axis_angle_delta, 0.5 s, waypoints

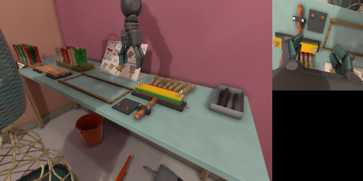R 586 -263 198, 0 0 -100, -10 99 0, 90. Base. Camera 175 -690 355, 65 62 -45, 70 -72 2

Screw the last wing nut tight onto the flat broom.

done
